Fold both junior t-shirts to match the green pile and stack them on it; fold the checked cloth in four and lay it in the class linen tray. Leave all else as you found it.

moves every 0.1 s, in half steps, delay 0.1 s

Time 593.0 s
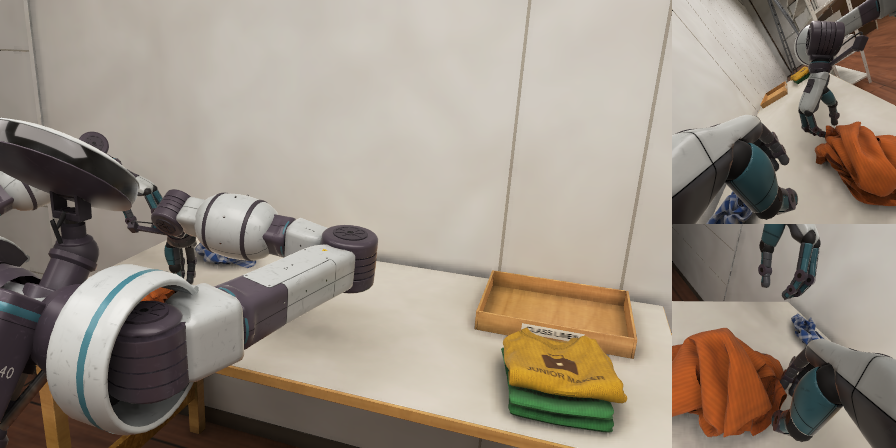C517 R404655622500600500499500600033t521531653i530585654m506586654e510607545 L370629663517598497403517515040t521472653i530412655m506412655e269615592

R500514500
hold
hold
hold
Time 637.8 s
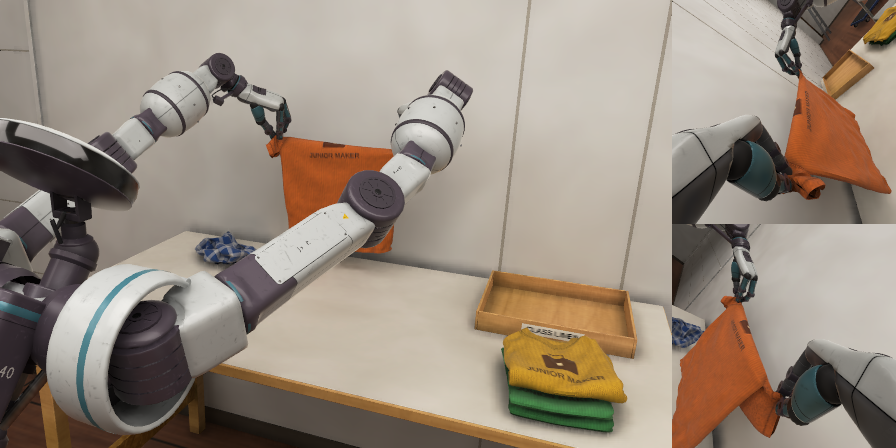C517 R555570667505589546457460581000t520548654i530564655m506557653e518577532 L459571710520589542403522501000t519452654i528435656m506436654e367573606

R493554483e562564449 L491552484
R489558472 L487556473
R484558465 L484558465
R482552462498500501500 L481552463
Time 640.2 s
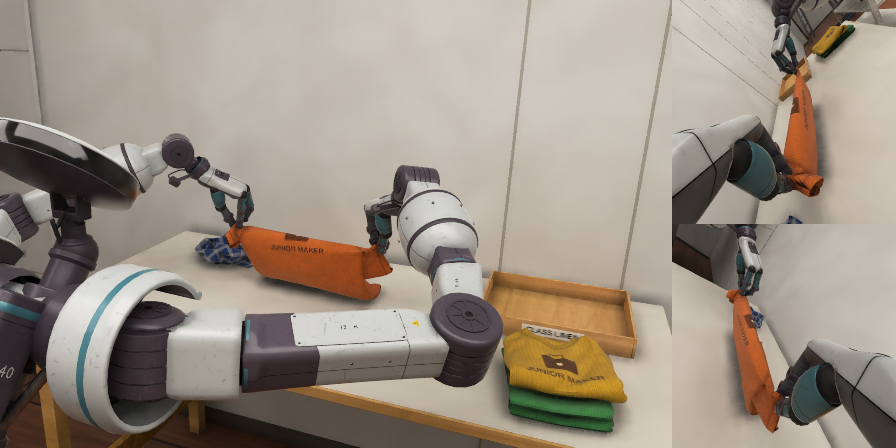C517 R531624614503597525458479588000t520548654i530564655m506557653e553613472 L435625657511596527401512500000t519453654i528435656m506437654e303611609

R479536453491498504500 L477536453493502505500
R477536453492498501500 L477534453493502505500
R479534453492500501500 L479536453493500505500
R479534453490500502500 L479534453493500505500
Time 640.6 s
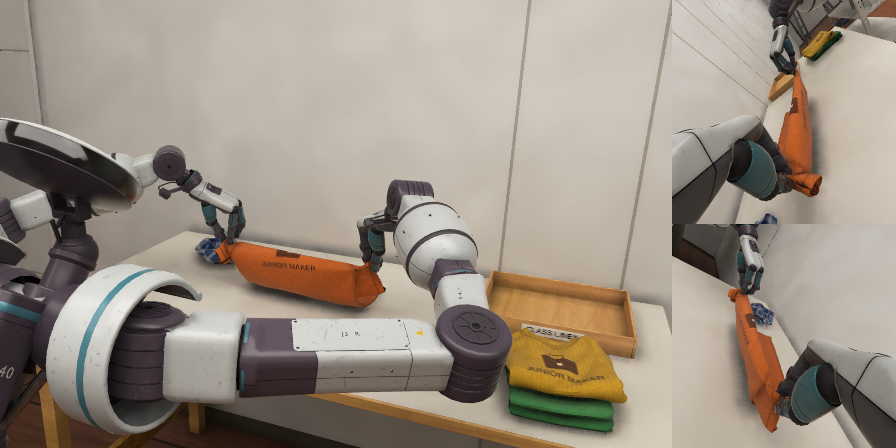C517 R526632603502598519458483589000t520548654i530564655m506557653e554614463 L430633646509597522400509501000t519453654i528435656m506437654e296614607

R479534453490498502500 L477534453493502505500
R479534453492498501500 L477534453493502505500e471506488
R476532451492498501500 L478534451493502505500e469504487
R478532451492498501500 L478530451495502504500e473506487
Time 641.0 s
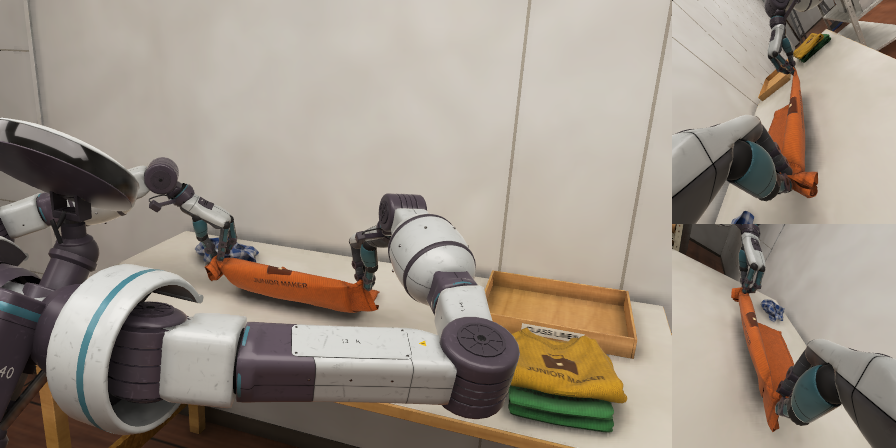C517 R521640592502599513458489590000t520548654i530564655m506557653e555615455 L425640636506598518400506501000t519453654i528435656m506437654e290616604

R479528454493500503500 L479528454495502504500e476508488
R486516471494500502500 L486516471
L496506489496500501500
hold
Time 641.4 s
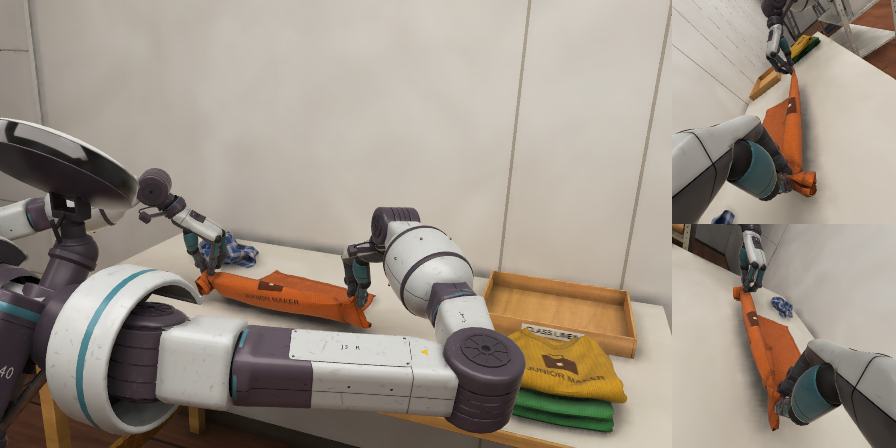C517 R517645583501600509458493590000t520548654i530564655m506557653e555615448 L421646626504599515400504502000t519453654i528435656m506437654e285617602

hold
hold
hold
hold
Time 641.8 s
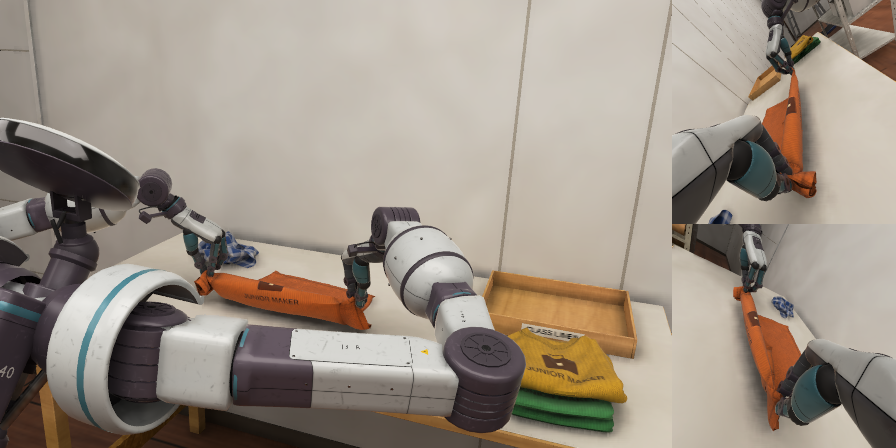C517 R517645583501600508457493590000t520548654i530564655m506557653e555615448 L421646626504599514400504502000t519453654i528435656m506437654e285617602

hold
R493512481496500501500 L491512482498500501500
R482522462494498500500 L482522462497502503500
R480524456494498500500 L480522456497502503500
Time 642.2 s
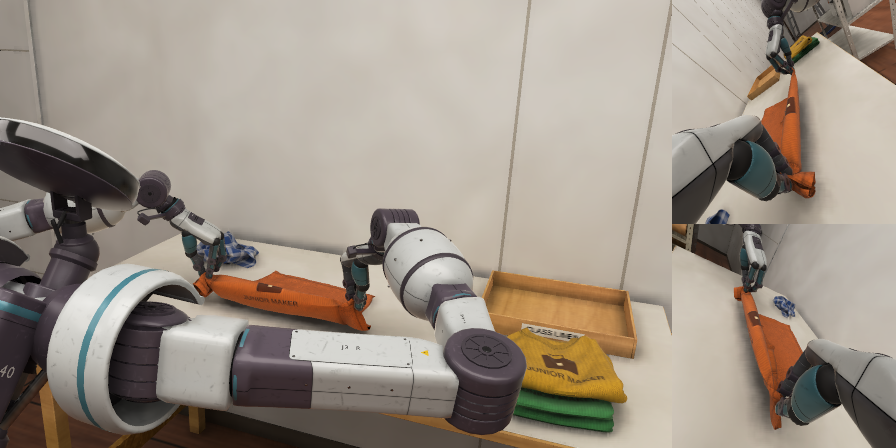C517 R516647580500600506457494590000t520548654i530564655m506557653e555615447 L420648624503599513400503502000t519453654i528435656m506437654e284618601

R482520460e497492471 L482518460497502503500
R484518465494500502500e498490473 L484518465495500504500
R486516471494500500500 L486518471494500502500
R490514474 L488514475496502501500
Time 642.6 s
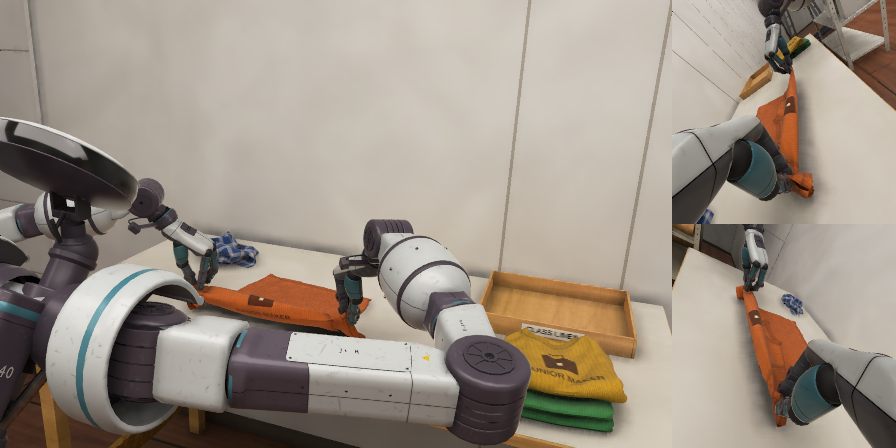C517 R512651572500600503457498590000t520548654i530564655m506557653e554614440 L416652615501599511400501503000t519453654i528435656m506437654e280619599

R491510478496498501500 L489512478
R491506484 L493508483499500503500
R495506487498500501500 L495506487
L497504493498500501500
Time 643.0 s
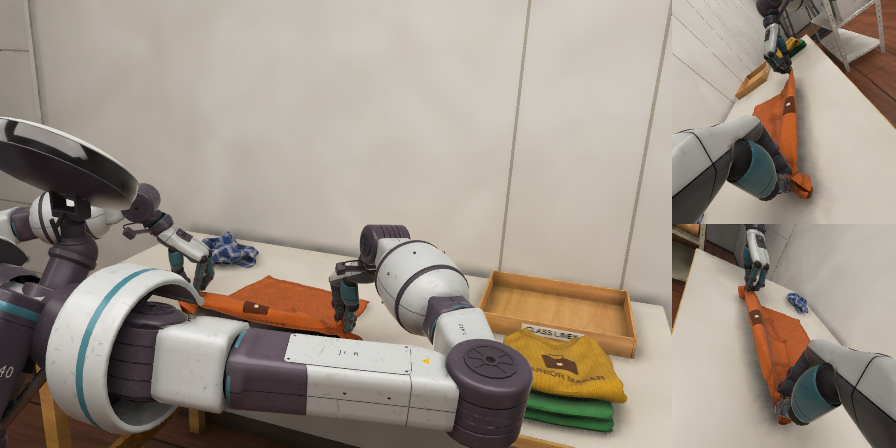C517 R510653567499600501456499590000t520548654i530564655m506557653e554614437 L414654610500600510400500503000t519453654i528435656m506437654e278620597

R499502498
hold
hold
hold
hold
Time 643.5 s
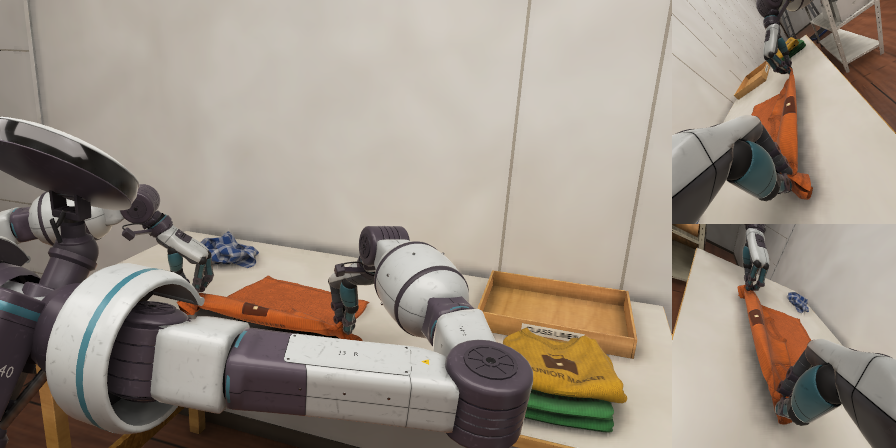C517 R510654567499600500456500590000t520548654i530564655m506557653e554614436 L414655610500600509400500503000t519453654i528435656m506437654e277620597

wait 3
R501506497 L498506501498500501500
R501514497 L497512499
R501518497 L497514499496500500500
R501516497499500498500 L497514499
R501514497 L496514500497502499500
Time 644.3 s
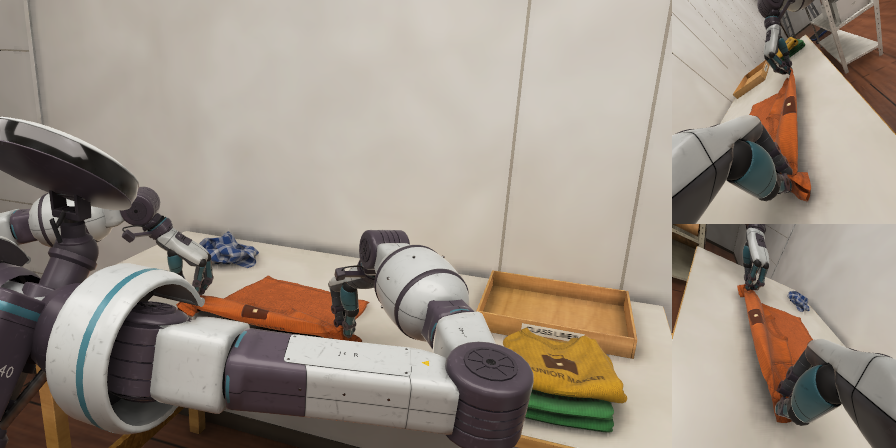C517 R510656566499600500456500590000t520548654i530564655m506557653e554614435 L413657610500600507400500503000t519453654i528435656m506437654e277621597

R499514496 L497512499497502499500
R499510498 L499506498498500501500
Le501492502
L500500500
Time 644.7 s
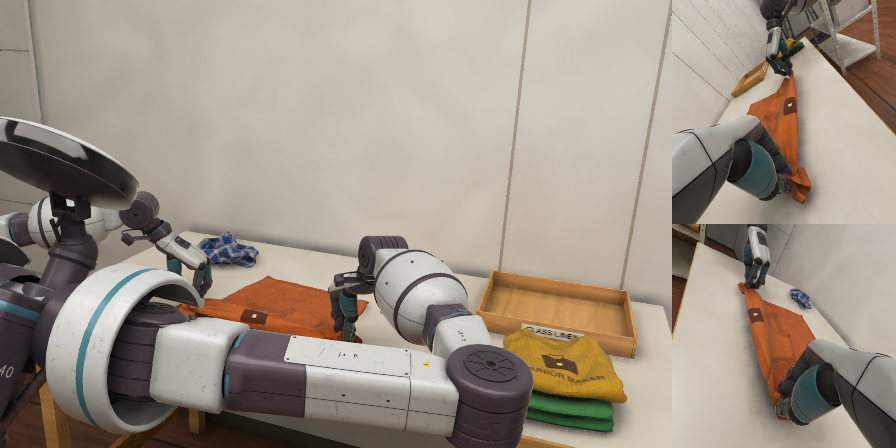C517 R510659566500600500456500590000t520548654i530564655m506557653e554615435 L413659609500600505400500504000t519453654i528435656m506437654e276622596

hold
hold
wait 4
R501498497t503520493i498485494m500498499 L498500501t504478492i501516494m500504498
Rt502508496i499496498m500508501 L496498501t503490496i502505498m500495500
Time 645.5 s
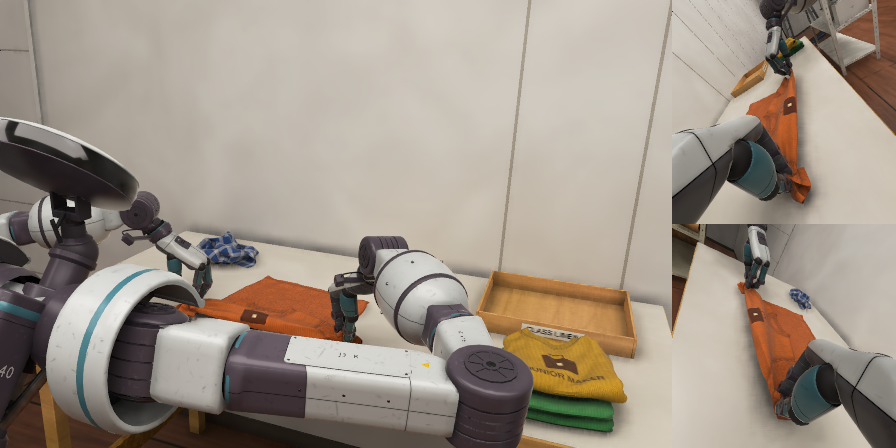C517 R510659566500600500456500590000t520548654i530564655m506557653e554615435 L413659609500600505400500504000t519453654i528435656m506437654e276621597

R501496497t502490499i500514501m499522502 L496496501t502509499i502487501m499482501
R503494497t502481500i501523500m499527501 L496494501t502520499i501478499m500476501
R503494497t502477501i500522500m500518500 L494494502t501523500i500478500
R503496497t500486500i500515498m501513500 L494494502t500515500i500485498m500490500
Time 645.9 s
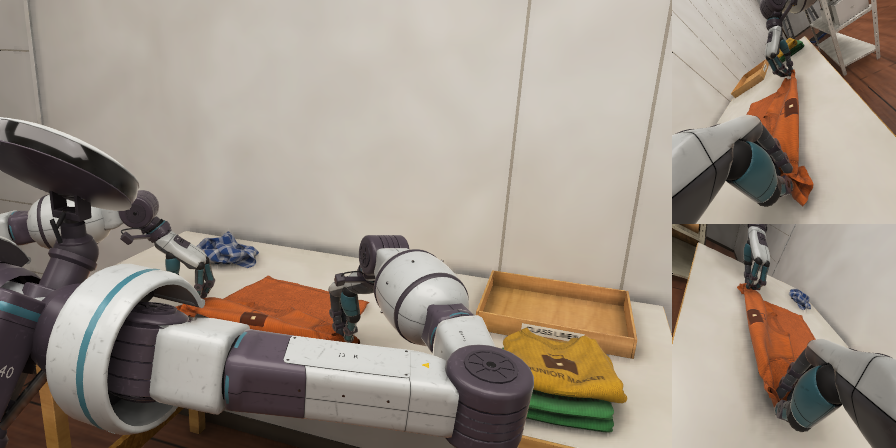C517 R510658565500600500456500590013t521541653i530575656m505576654e554614434 L412658610500600505400500504015t521459653i530425656m506421655e276620596

R503496497t500495500i500505499 L494494502t500505500i500495499
R503494497 L495496504
R501494497 L495496504t500499500
R501494497i500499500 L496496501
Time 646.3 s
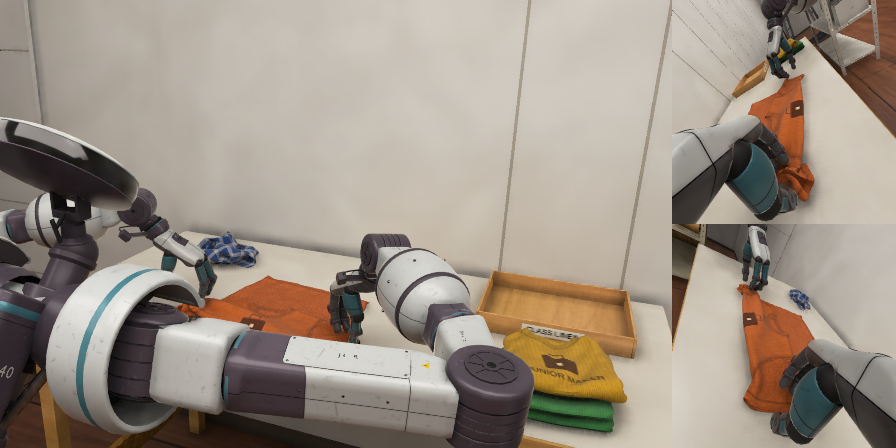C517 R511657565500600500456500590040t522528653i530589655m506588654e554614433 L411657610500600505400500504041t521473653i530411654m506412655e275620596

R503496497 L496496501
L496496501
R502498499
hold
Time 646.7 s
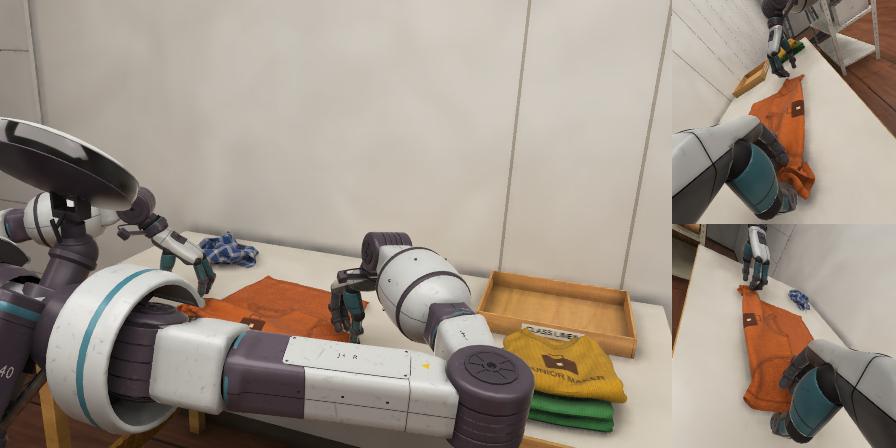C517 R511656564500600500456500590040t522528653i530588655m506588654e554614433 L410656611500600505400500504040t521472653i530411654m506412655e274620595

hold
hold
R502486499500498500500t500497500i500503500m500503500 L496486501500502500500t500504500i500496500m500496500
R506470498500496500500t500493500i500507500m500507500 L494470502500504500500t500508500i500493500m500492500
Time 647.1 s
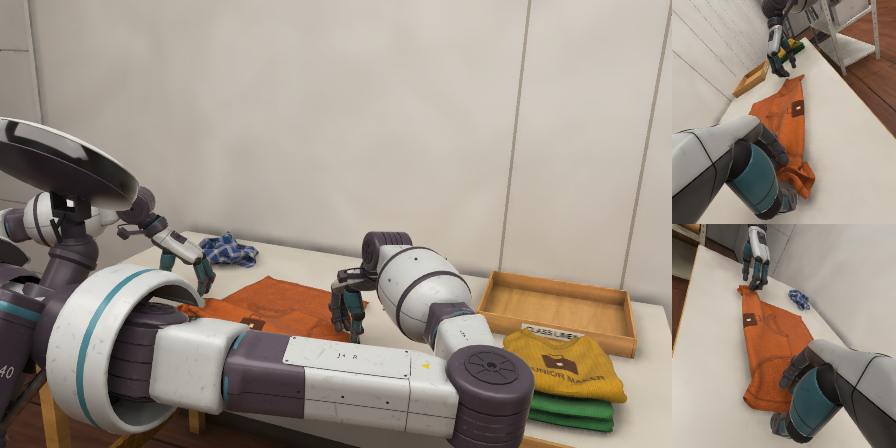C517 R512656564500600500456500590040t522528653i530588655m506589654e554614433 L410656611500600505400500504040t521472653i530411654m506411655e274620595

R509452501500492500500t500490500i500510500m500510500 L491452506499506498500t500511500i500490500m500490500
R510444504498490501500t500489500i500511500m500511500 L492444507499508498500t500512500i500489500m500489500
R509454511498488501500t500488500i500511500m500511500 L497454508500508500500t500512500i500489500m500489500
R507474519498486501500t500488500i500511500m500511500e505494528 L505474507501510502500t500511500i500489500m500489500
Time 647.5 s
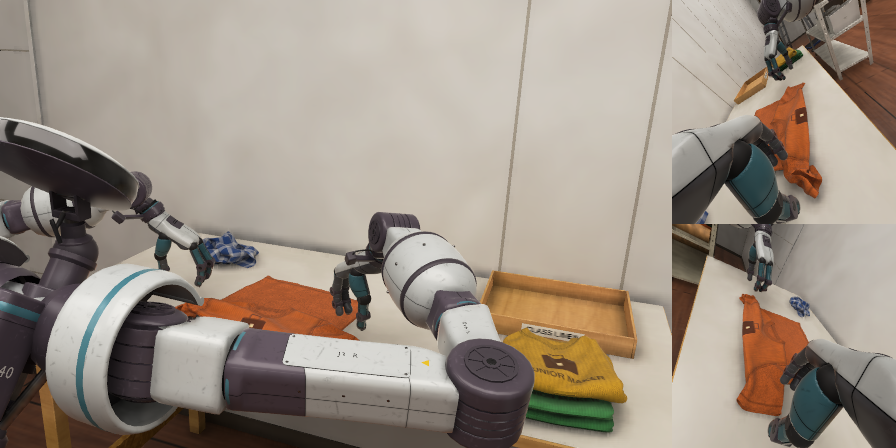C517 R514645564500600500451500587062t521517653i530600655m506600655e554613435 L408645612501600505400501509064t521484653i530400654m506399655e274617595

R506490532498484501500t500488500i500511500m500511500 L516486509501510502500t500511500i500489500m500489500e523490514
R503496544499482503500t500489500i500511500m500511500 L528492510500508500500t500511500i500489500m500489500
R498498559499482503500t500489500i500511500m500511500 L541494510502508499500t500512500i500489500m500489500
R496498571498482501500t500489500i500511500m500511500 L550498512504508499500t500512500i500490500m500489500
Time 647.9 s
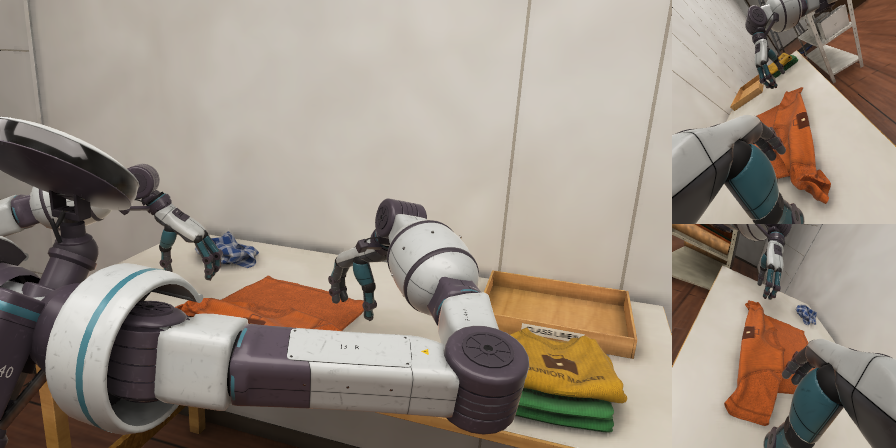C517 R514643572499600499440500580091t521502653i530614655m506614655e555613444 L412642614501600506401500516092t521498653i530385655m506386655e279615598

R493498580498482501500t500490500m500510500 L557496514506508498500t500510500i500491500m500490500
R491498585498482501500i500506500 L562496514506508500500
R488498589499482503500e488506604 L567496512506508500500e568496529
R487498591499484503500e482500606 L572498512506508498500e567494527
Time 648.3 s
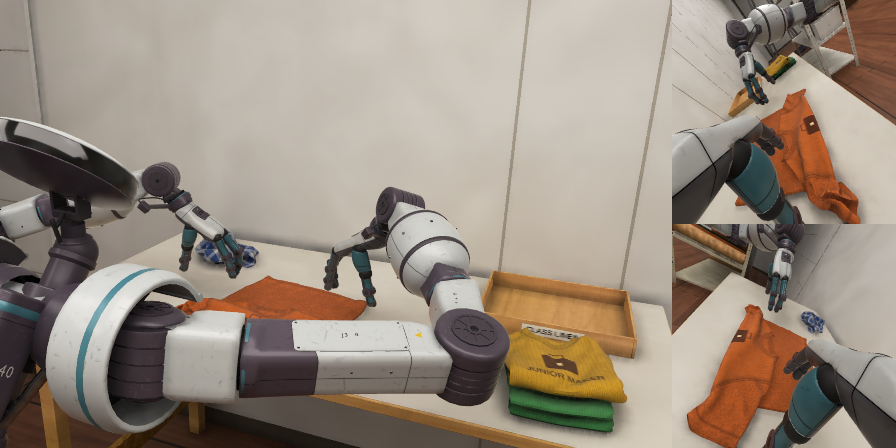C517 R512642590497600497429500571114t521491653i530625655m506625655e554616466 L425642617502600509403500522115t521510653i530375654m506374655e291616605

R485498590498484501500e476500607 L572498512506508498500
R479500588498484501500e471502604 L570498513506508498500
R477498582500486500500e469498599 L569498511506508498500
R475500577500488500500e467498589 L566500510506508498500
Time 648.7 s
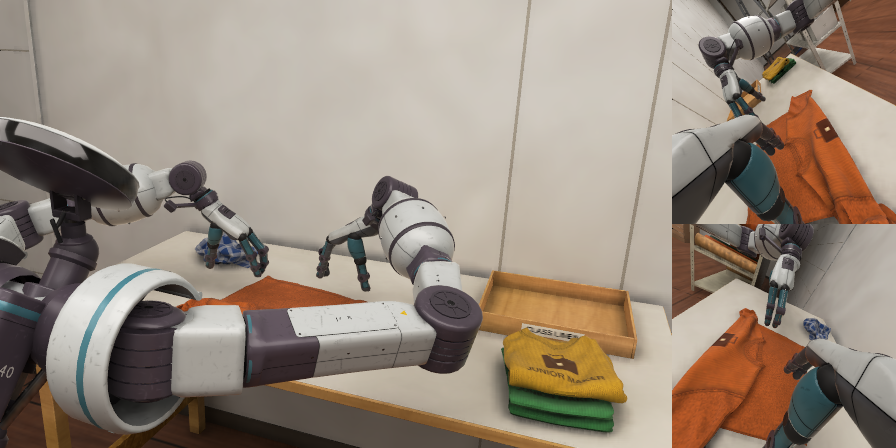C517 R508642609496600495421500561114t521491653i530626655m506625655e549616489 L441641620503599512404500528115t521510653i530375655m506374655e306615610

R474500569500488500500e466496581 L560500510505508496500
R468504560500490500500e467494574 L556502510503508497500
R464510555498490501500 L553510509504510499500
R461516554498492501500 L552516507504510499500
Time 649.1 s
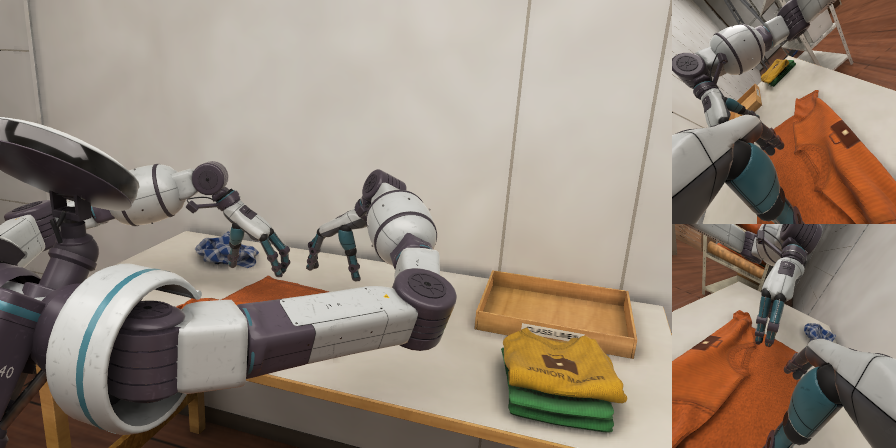C517 R502643623495600493416500554114t521491653i530626655m506625655e541615507 L454642622505599514406500535115t521510653i530375655m506374655e319615613

R459524553500492500500 L551524508504508499500
R456528552500494500500 L549528508503508497500
R456528546500494500500 L545528505503508497500
R459526538500496500500e471506540 L540526503502506499500
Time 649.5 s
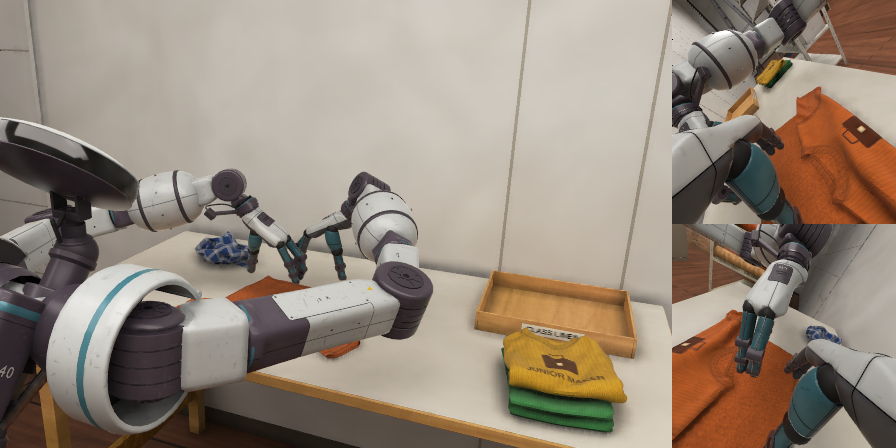C517 R493648635495599491413500549114t521491653i530626655m506625655e533617521 L465647624507598516409500541115t521510653i530375655m506374655e330618614

R468522528500496500500e478498530 L529520503502504499500
R477514518500498500500e485498521 L520514503502504499500
R487504510e492500512 L509506501
Re497504503
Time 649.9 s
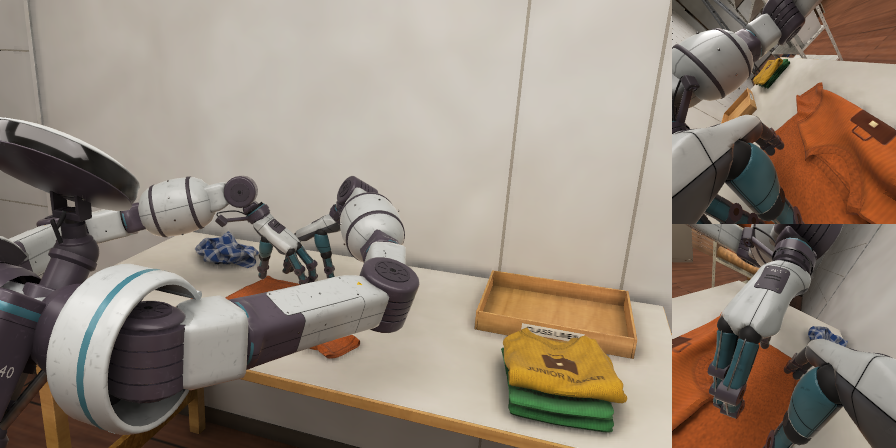C517 R486652640495599490412500547114t521491653i530626655m506625655e527618528 L471651625508598516410500544115t521510653i530375655m506374655e337621614

R502500499
hold
hold
R500500500
R499504498 L504506499500498500500
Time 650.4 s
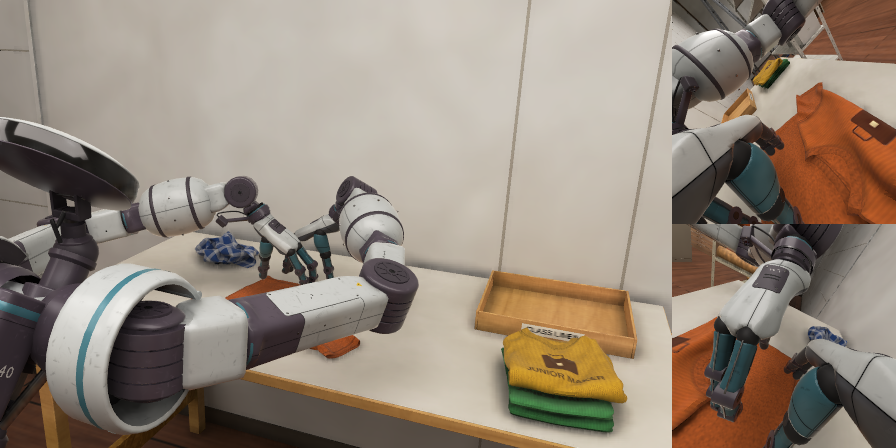C517 R486652640495599491412500547114t521491653i530626655m506625655e527618528 L471651625508598517410500544115t521510653i530375655m506374655e337621614

R499514498 L511514496500496500500
R501524497502500499500 L515524494500496500500
R501530497 L516530496498496501500
R499530498502500499500 L512532497e506510500
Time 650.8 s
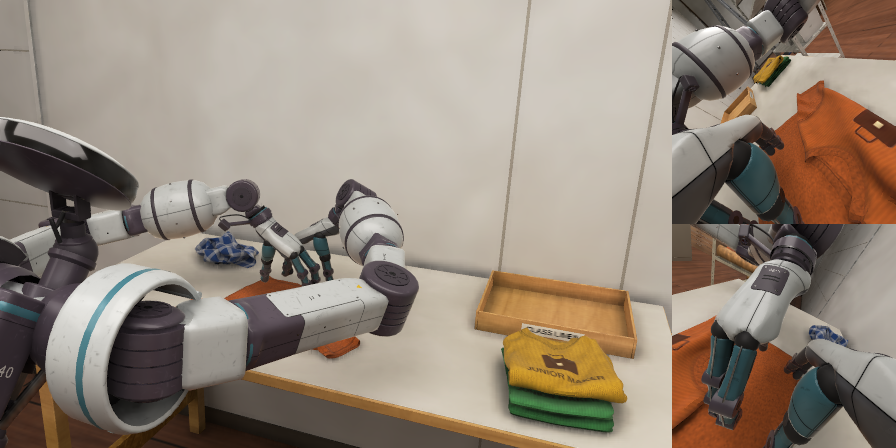C517 R486655640495599491412500547114t521491653i530626655m506625655e527620527 L473654624508598517409500542115t521510653i530375655m506374655e338622614

R498530501504500499500 L506532498498498501500e502510499
R500530500 L502530499e499514498
R499526498501498497500 L502530499498500501500e501516497
R500520500 L502522499e499510498
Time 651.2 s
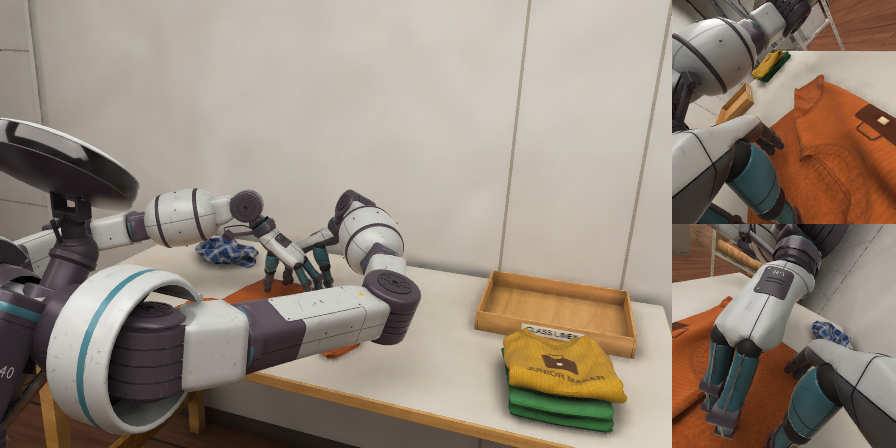C517 R486662640496600493412500547114t521491653i530626655m506625655e528624526 L475661624507599515409500541115t521510653i530375655m506374655e339625614

R498508501502500499500 L500510500
hold
hold
R502500499
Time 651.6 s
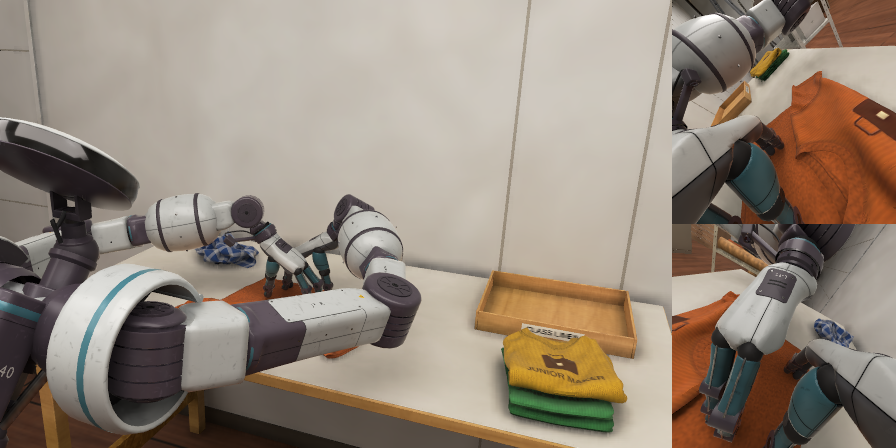C517 R486664640497600494412500547114t521491653i530626655m506625655e528625525 L475664624506599515409500541115t521510653i530375655m506374655e340626614

hold
hold
hold
R502500499
hold
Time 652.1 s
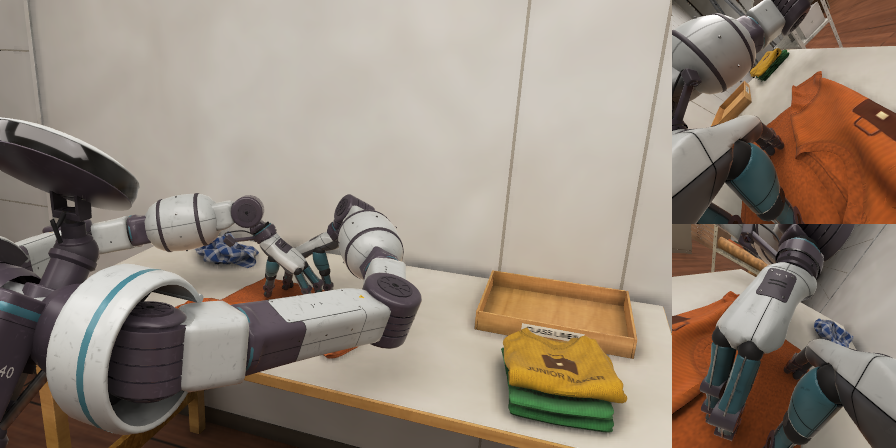C517 R486664640497600494412500547114t521491653i530626655m506625655e528625525 L475664624506599515409500541115t521510653i530375655m506374655e340626614

hold
hold
R500502500
R500504500
R500504500
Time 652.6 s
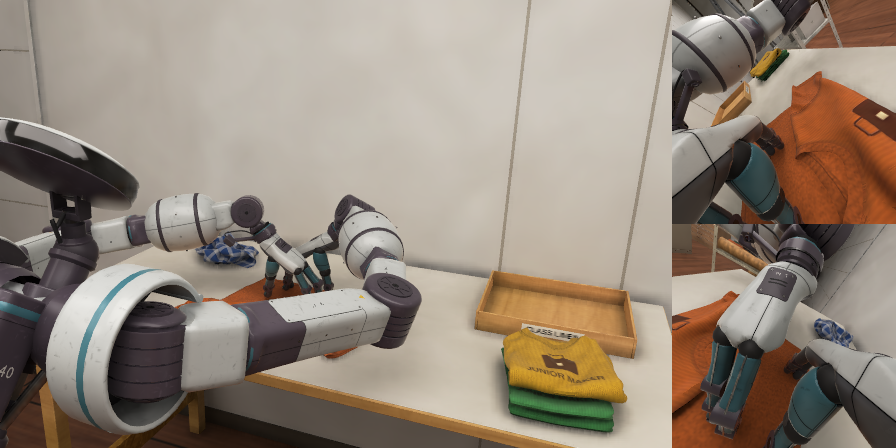C517 R486665640497600494412500547114t521491653i530626655m506625655e528625525 L475664624506599515409500541115t521510653i530375655m506374655e340626614

R500506500
R500506500
R500506500
hold
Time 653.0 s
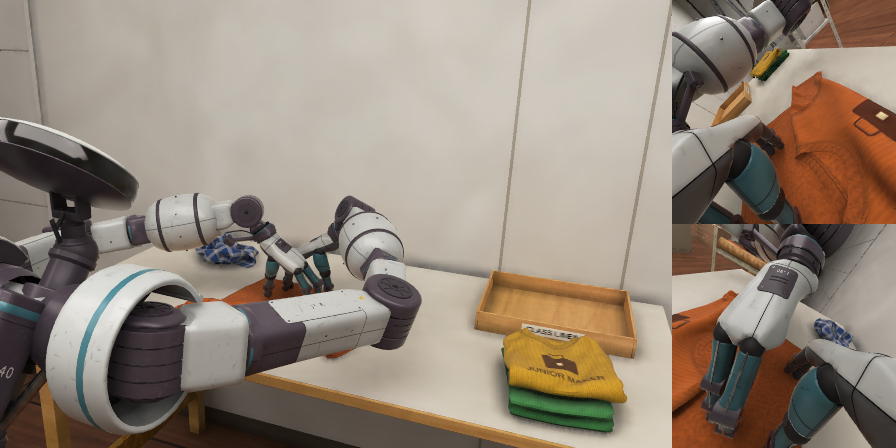C517 R486665640497600494412500547114t521491653i530626655m506626654e528625525 L475664624506599515409500541115t521510653i530375655m506374655e340626614

R500506500
Rm499501500
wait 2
R502506506499500498500
R506506515501500497500
R509506522503500497500
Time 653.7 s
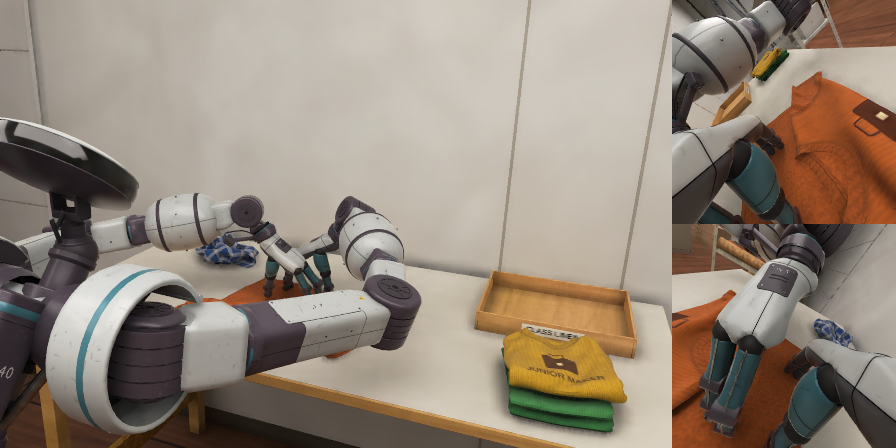C517 R487665641496600495412499547115t521491653i530626655m506626654e528626525 L475664623506599515409500541115t521510653i530375655m506374655e340626614

R510506526504500494500
R510504526506500493500
R510506526507498495500
R513506527505498496500m500499501
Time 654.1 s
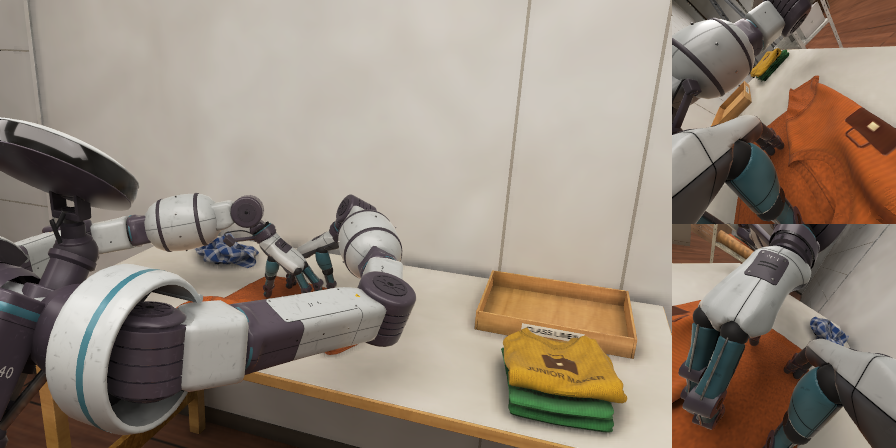C517 R489665646499600499411499546115t521491653i530626655m506627654e526625528 L475664624506599515409500541115t521510653i530375655m506374655e340626614

R510504526504500494500
R510504526506500493500
R512506525507500495500m499499501
R513506527505500496500i499500500
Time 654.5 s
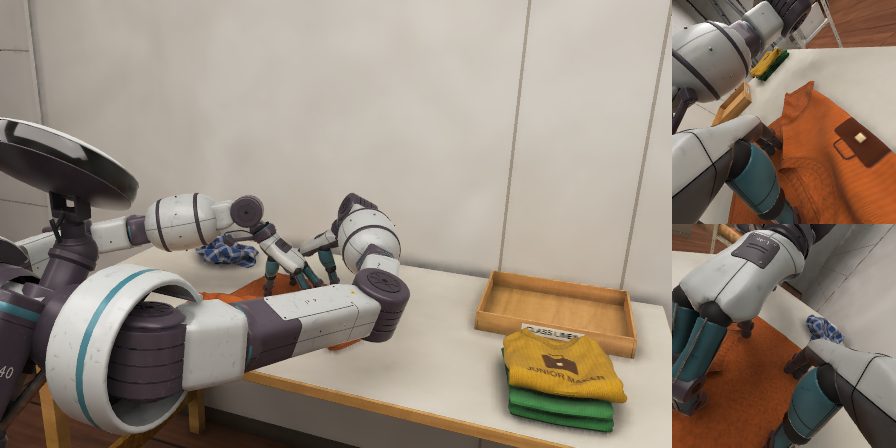C517 R491665651502600504411500545115t522491653i530626655m506626655e523625531 L475664624506599515409500541115t521510653i530375655m506374655e340626614

R511506528504500494500m499499500
R510506526506500493500
R512506525507500495500t500499500i500499500m499499500
R510506526505500496500m500499500
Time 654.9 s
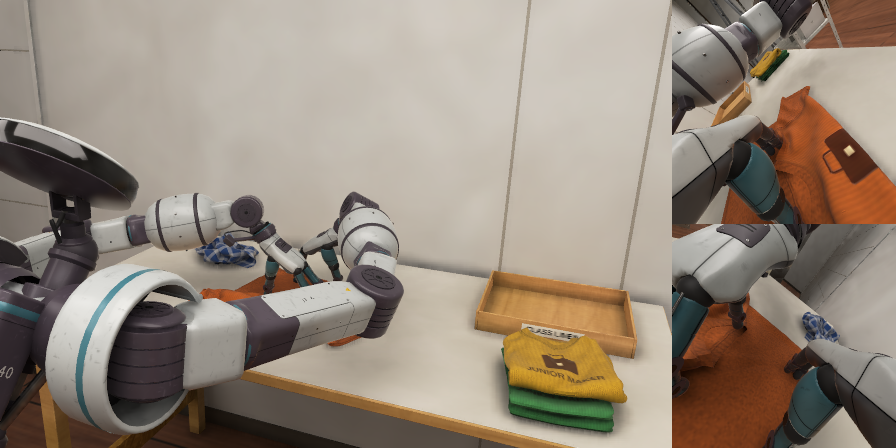C517 R493666657504600508410500545115t522491653i530627655m505626655e520624534 L475664624506599515409500541115t521510653i530375655m506374655e340626614

R511506528504500494500
R509506522504500494500t499500500
Rt499501500i499498500
hold
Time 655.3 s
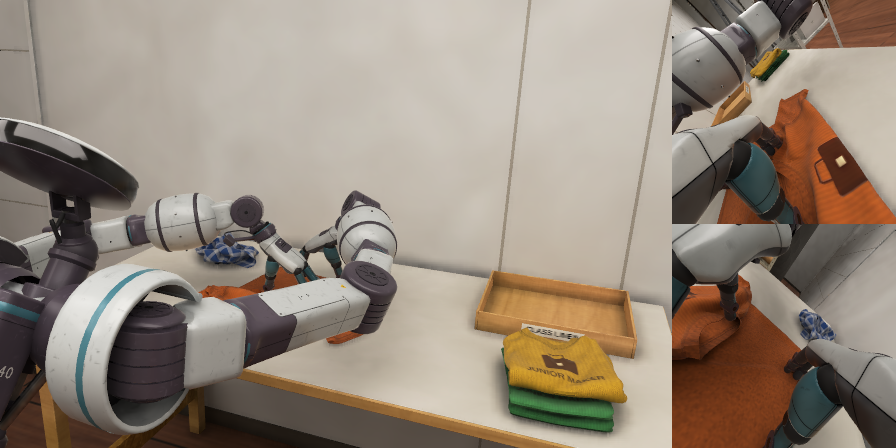C517 R495666662505599511410500544115t522489653i530626654m506625655e517624537 L475664624506599515409500541115t521510653i530375654m506374655e340626614

hold
Rm500501499
Li499500500
hold
Ri500498501m500501500
L499502498
Ri500497501 L497502493498500501500i501500500
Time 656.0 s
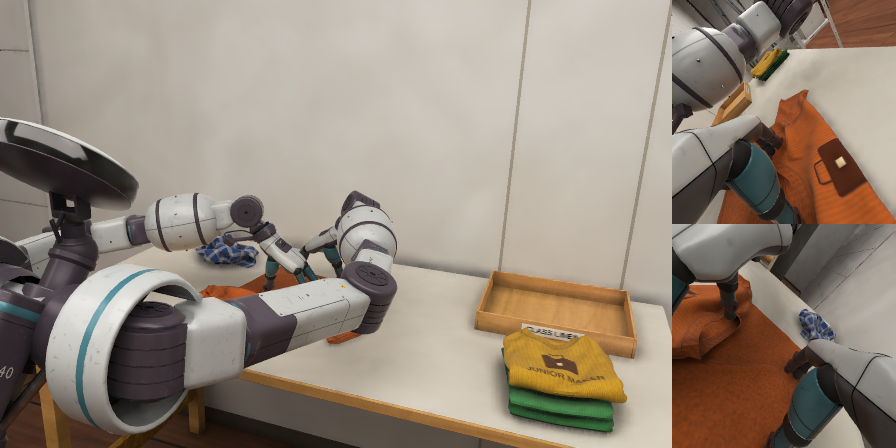C517 R495666662506599512410500544115t521490653i530626654m506626654e517624537 L475664623507599515409500541115t521510653i529374654m506374655e340626614

L494502485
L490502480498500501500
L485502474
L484502465496500501500
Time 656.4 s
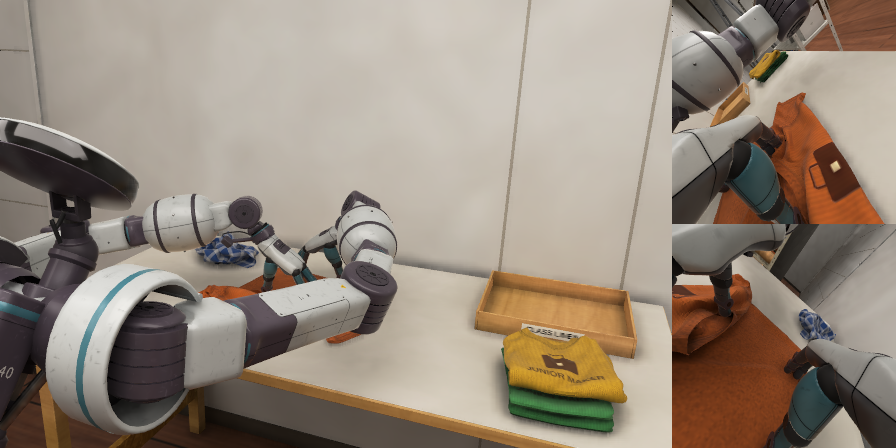C517 R495666662506599512410500544115t521490653i530626654m506626654e517624537 L473664620506599514409500541115t521510653i530374654m506374655e338626614

L482502460494500502500
L482502460e480498499
Ri499497501 L480500461496500501500e478496500
L480500461494500502500e480500499
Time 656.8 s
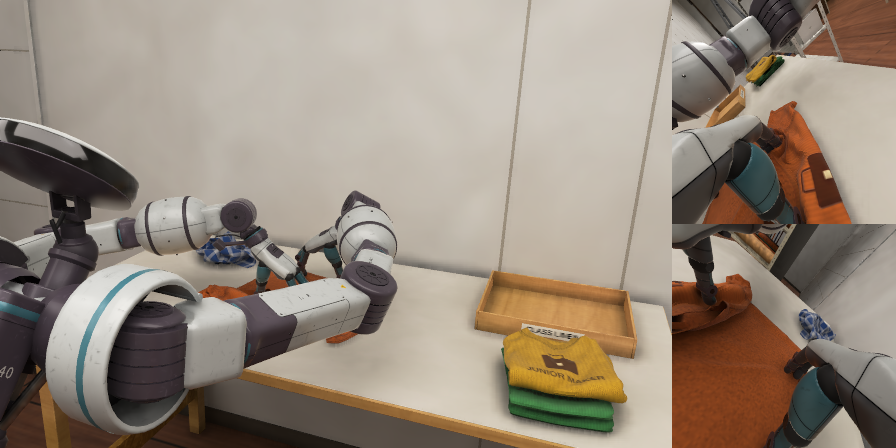C517 R495666662506599512410500544115t521490653i530626654m506626654e517624537 L469664612505599512409500540115t521510653i530374654m506374655e334627613

L480502461493500503500e487502499
L480502461493498503500e482502499
L480502461494498502500e484502498
L482502460494500502500e487502499
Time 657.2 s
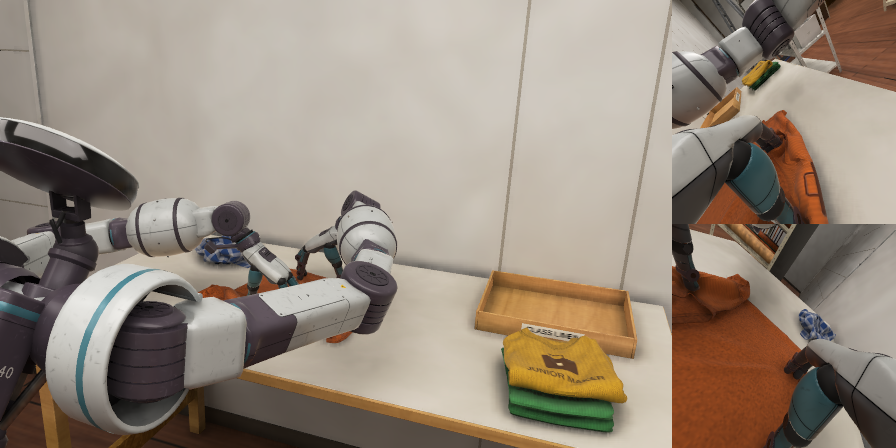C517 R495666662506599512410500544115t521490653i530625655m506626654e517624537 L465664603504600508408500540115t521510653i530374654m506374655e330627613

L482500460493500503500e487500499
Ri500498501 L479502459493500503500
L478500457493500503500
L478502455493498503500
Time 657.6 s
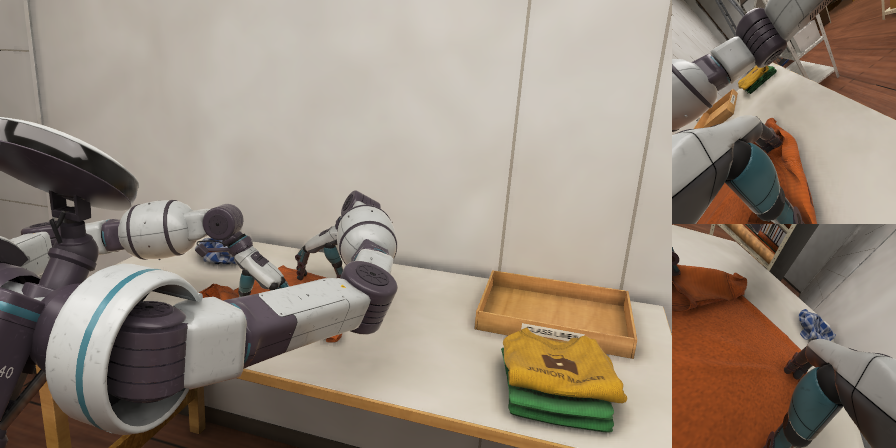C517 R495666662506599512410500544115t521490653i530625655m506626654e517624537 L461664594502600504408501539115t521510653i530374654m506374655e326627613

L478502455491498506500
L477502453491500506500
Ri500499500 L477502453491500504500e487500499
R501506502 L477502453489498504500e487498499
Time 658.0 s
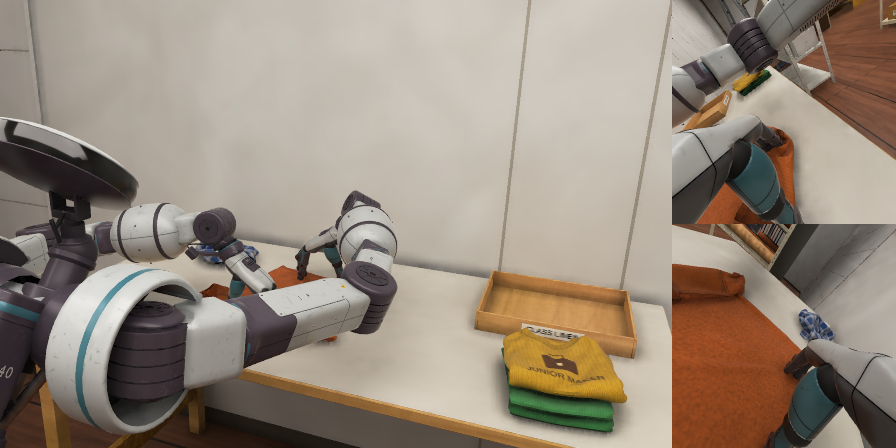C517 R495665662505599512410500544114t521490653i530625655m506626654e517624537 L456664583499600498408500538115t521510653i530374654m506374655e323628612

L478500455489498504500
Ri500501499 L478502457489498504500
L479504459491498504500
Ri500503498 L481502463491498504500
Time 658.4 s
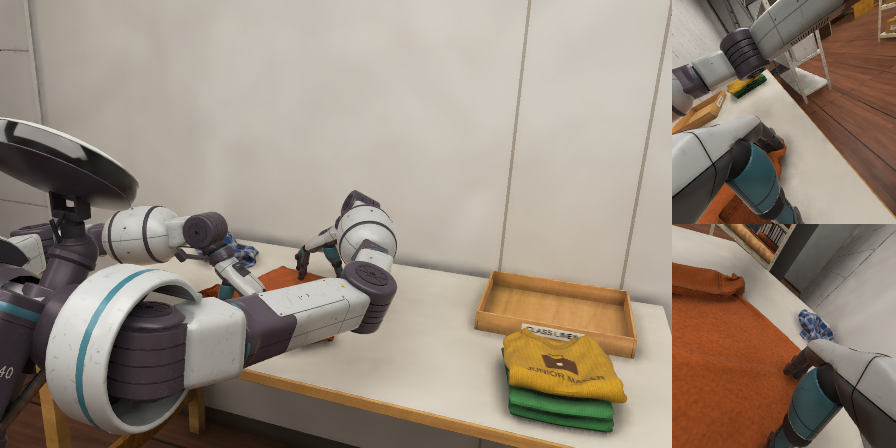C517 R495665662505599512410500544113t521490653i530622656m506626654e517624537 L450664572497600491407500537115t521510653i530374654m505374655e320629612

Ri500504497 L483500468491498504500
L484502472493498503500m501501499
Ri500504496 L488500477494498502500
Ri500503498 L490492480494498502500e496492500
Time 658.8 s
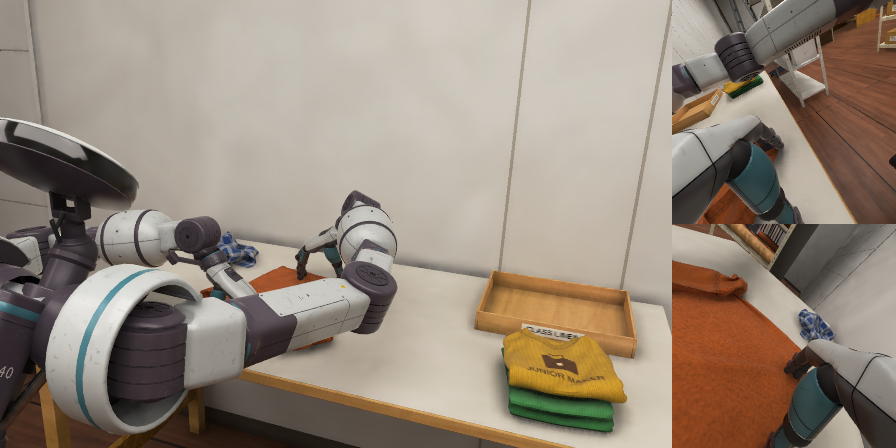C517 R495666662506599512410500544115t521491653i530626654m506626654e517624537 L446664565495599485406501535115t521510653i530374654m506374655e318630611

Ri500502500 L490480487494498502500e496484501
R501504502m500499501 L491466489494496502500m500499501
R501506502i500499502 L494460490
L495460493498498501500
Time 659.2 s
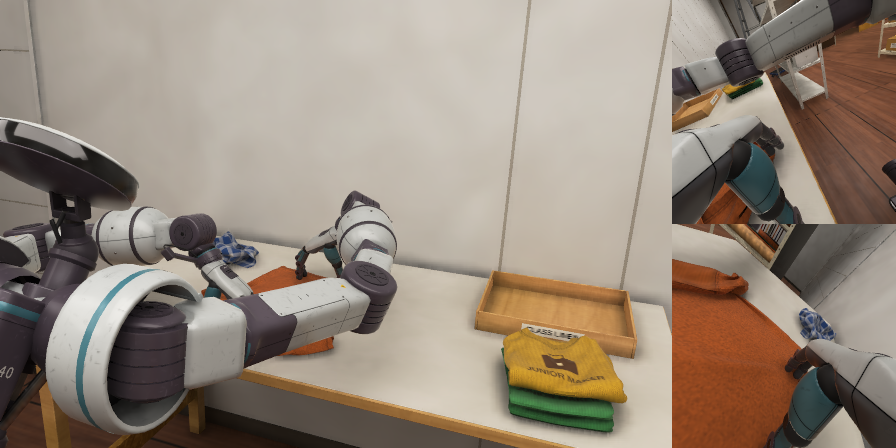C517 R495666662506599512410501544116t521491653i530629652m506627654e517624537 L444659561494598481406501533115t521510653i530374654m506374654e317628611

Rt501499500i500498501 L497468497498498501500
Ri500498501 L498476501
Ri500498501 L499486503
Ri500497501
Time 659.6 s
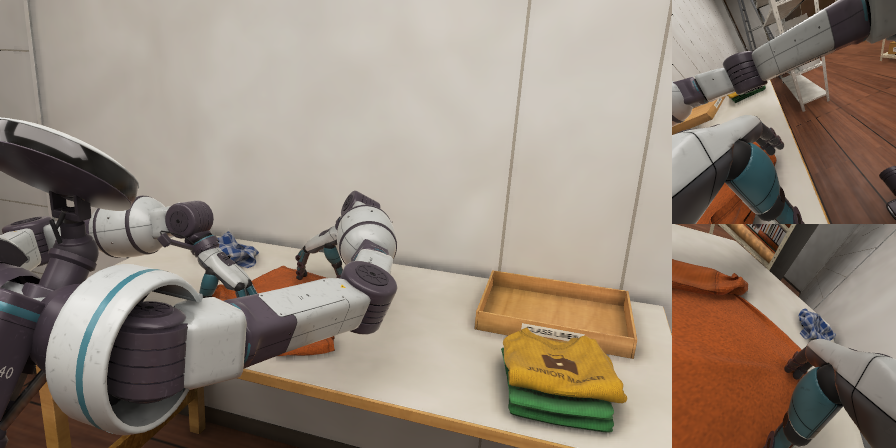C517 R495666662506599512410500544116t521490653i530628654m506626655e517624537 L443652560494598480405501531115t521510653i530374654m506374655e317625612

L500500500
Rt500501500
R502506499
Ri500497501m501499500
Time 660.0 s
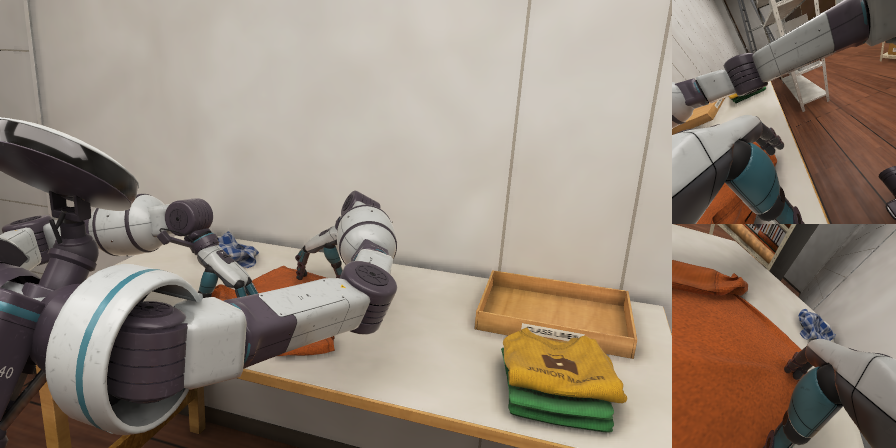C517 R495666662506599512410500544116t522490653i530627654m506626655e517624537 L443651560494598480405501531115t521510653i530374654m506374655e317624612

hold
R501506502i501496501
Rm500500499
hold
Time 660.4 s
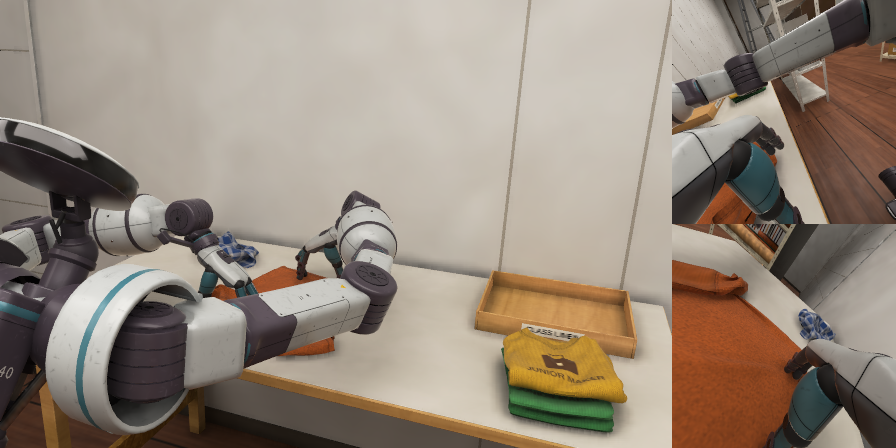C517 R495666662506599512410500544115t522490653i530626654m506625655e517624537 L443651560494598480405501531115t521510653i530374654m506374655e317624612

hold
hold
L504496511502500499500t500497500i500504500m500502499
Ri500496502m499500501 L509492522504502500500t500493500i500507500m500506499
L513488533508504499500t500491500i500509500m500509500e512484504
